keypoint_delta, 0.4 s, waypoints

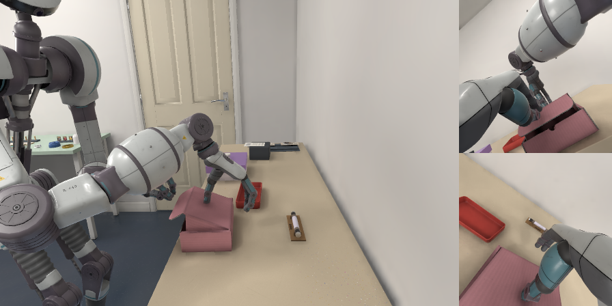R -29 408 836, -17 99 3, 98 17 -7, 105, tips 21 -6 153, 30 120 155, 6 120 154. L -214 378 849, 79 61 -6, -61 79 6, 0, tips 19 -49 153, 31 -61 154, 6 -64 154. Base. Camera 1295, -2 29 96, 100 6 0

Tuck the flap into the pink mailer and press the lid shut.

R500501500504501500496500500t501504501m500500500 L500501500497503500503496500t502497500i500496500m500500499 B500500500
